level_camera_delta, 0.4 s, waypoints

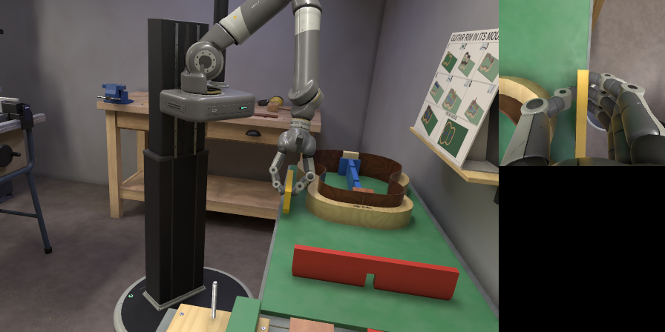R 145 404 1031, -12 94 -33, -99 -7 16, 12, tips 0 -18 175, 30 17 178, 0 17 178, -30 17 178. Base. Camera 1346, 2 32 95, 100 -7 0

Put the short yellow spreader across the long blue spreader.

R504413500502499501488t500525488i500485494m500484494r500486495 B500500500
